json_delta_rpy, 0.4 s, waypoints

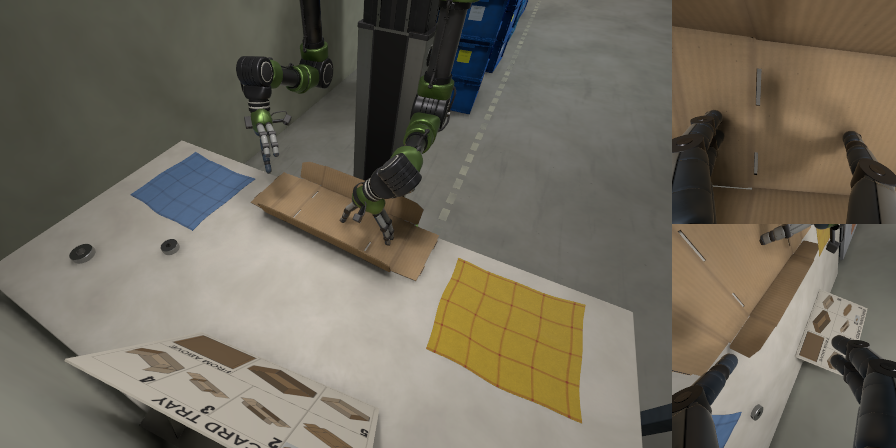R 474 -79 163, 56 63 -54, 24 50 83, 103, tips 0 -61 146, 12 59 147, -12 59 147. L 431 215 16, 1 0 -100, 5 -100 0, 126, tips 0 75 145, 12 -74 147, -12 -74 147. Base. Camera 947 469 693, -54 -37 -76, -55 83 -2

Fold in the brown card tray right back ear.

{"right": {"position": {"x": 11.5, "y": -8.4, "z": -0.7}, "rotation": {"roll": 6.5, "pitch": 7.3, "yaw": -15.9}, "grip": 0.86, "thumb": {"thumb_x": 0.0, "thumb_y": -1.7, "thumb_z": 0.0}, "index": {"index_x": 0.0, "index_y": 2.7, "index_z": 0.0}, "middle": {"middle_x": 0.0, "middle_y": 2.7, "middle_z": 0.0}}, "left": {"position": {"x": -4.7, "y": 0.1, "z": -8.6}, "rotation": {"roll": -0.2, "pitch": 0.7, "yaw": 0.2}, "grip": 0.93, "thumb": {"thumb_x": 0.0, "thumb_y": -5.8, "thumb_z": 2.4}, "index": {"index_x": 0.0, "index_y": 1.8, "index_z": 0.7}, "middle": {"middle_x": 0.0, "middle_y": 7.5, "middle_z": 3.5}}}
